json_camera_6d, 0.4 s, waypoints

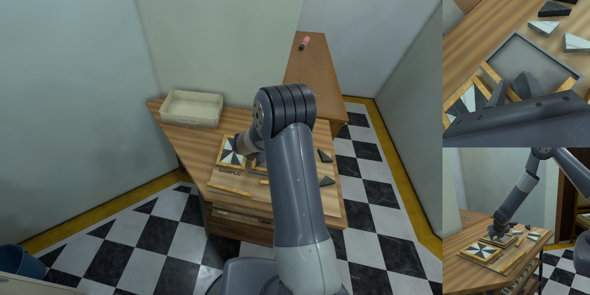R 178 25 899, 46 17 87, 71 53 -47, 44. Base. Camera 750, 0 -65 -76
{"arm": {"position": [0.178, 0.025, 0.899], "rotation": [0.543, -0.830, -0.124, 0.705, 0.531, -0.469], "gripper": 0.044}, "base": [0.000, 0.000, 0.000]}

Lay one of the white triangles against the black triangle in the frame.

{"arm": {"position": [0.181, 0.018, 0.883], "rotation": [0.543, -0.835, -0.087, 0.711, 0.513, -0.480], "gripper": 0.051}, "base": [0.000, 0.000, 0.000]}
